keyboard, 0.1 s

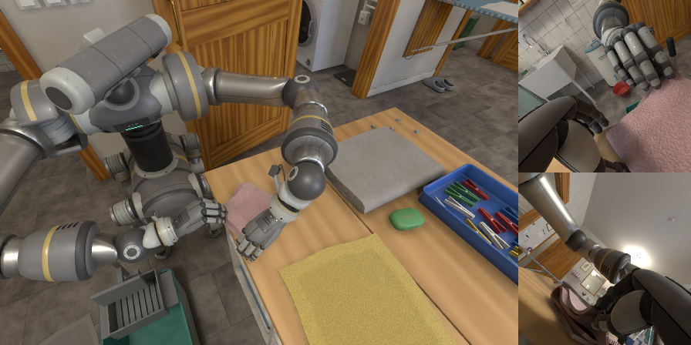R -96 525 348, 74 56 37, 50 -83 24, 0, tips 13 30 106, 20 44 106, 2 43 108, -11 39 103, -23 40 92. L -13 542 278, -11 99 9, 79 3 62, 49, tips 12 -10 105, 18 -72 106, 3 -70 105, -11 -70 102, -23 -72 92. Camera 563, 0 74 67, 100 0 0

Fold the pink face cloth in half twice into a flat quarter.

R> x1 L> d1 x5 thumb 0 3 0 middle 0 1 0 ring 0 -3 0 little 0 -4 0
